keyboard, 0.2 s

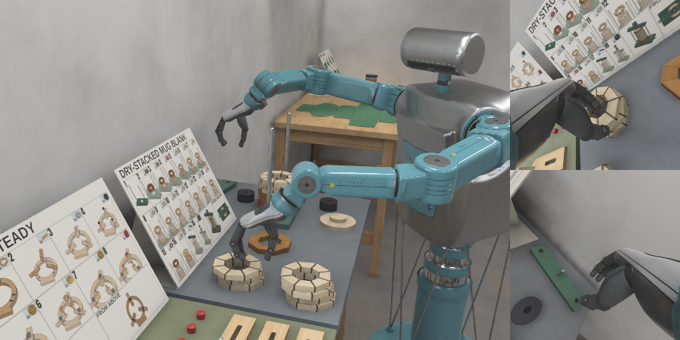R -55 480 1729, 0 100 0, -98 0 18, 41, tips 15 19 125, 21 75 125, 4 75 125. L 22 585 1148, 0 100 0, 100 0 -6, 42, tips 15 -18 125, 21 -75 126, 4 -75 126. Base. Camera 652, 1 31 95, 100 -4 0

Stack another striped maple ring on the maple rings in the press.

R> x1 L> f12 x15 thumb 1 -10 0 index 0 9 0 middle 0 9 0
